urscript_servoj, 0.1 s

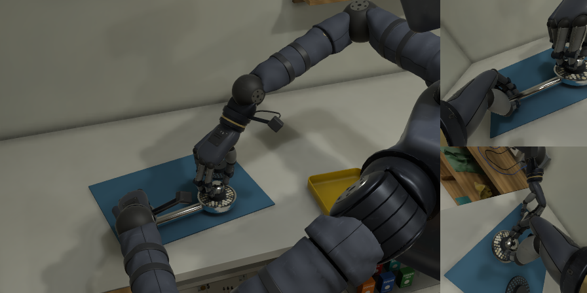R joints 92 26 -109 97 98 -36 -13, 499 21 63, 0 -1 -100, 20 98 -1, 35, tips 15 22 124, 24 72 125, 7 72 125, -10 40 64, -22 40 57. L joints 36 51 -49 99 72 -35 8, 568 169 26, 7 -42 -91, -87 42 -26, 13, tips 15 -31 124, 21 -58 125, 3 -60 124, -12 -59 121, -28 -56 109. Torso joints 650. Base. Camera -128 863 926, 48 -65 -58, -80 -60 0
servoj([1.6071, 0.4544, -1.8999, 1.6876, 1.7051, -0.6295, -0.2327]) # right
rq_move(162) # right
set_thumb([0.015, 0.022, 0.124]) # right
set_index([0.024, 0.072, 0.125]) # right
set_middle([0.007, 0.072, 0.125]) # right
set_ring([-0.010, 0.040, 0.064]) # right
set_little([-0.022, 0.040, 0.057]) # right
servoj([0.6281, 0.8958, -0.8498, 1.7277, 1.2617, -0.6126, 0.1354]) # left
rq_move(221) # left
set_thumb([0.015, -0.031, 0.124]) # left
set_index([0.021, -0.058, 0.125]) # left
set_middle([0.003, -0.060, 0.124]) # left
set_ring([-0.012, -0.059, 0.121]) # left
set_little([-0.028, -0.056, 0.109]) # left
set_torso([0.650])
set_base([0.000, 0.000, 0.0000])

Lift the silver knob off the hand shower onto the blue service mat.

servoj([1.6295, 0.4632, -1.9406, 1.7850, 1.3360, -0.5997, 0.3348]) # right
set_middle([0.006, 0.072, 0.125]) # right
set_ring([-0.010, 0.041, 0.066]) # right
set_little([-0.022, 0.040, 0.059]) # right
servoj([0.6246, 0.8903, -0.8533, 1.7213, 1.2485, -0.6090, 0.1434]) # left
rq_move(255) # left
set_thumb([0.019, -0.061, 0.111]) # left
set_index([0.020, -0.048, 0.122]) # left
set_middle([0.004, -0.049, 0.119]) # left
set_ring([-0.012, -0.053, 0.119]) # left
set_torso([0.653])
set_base([0.000, 0.000, 0.0001])
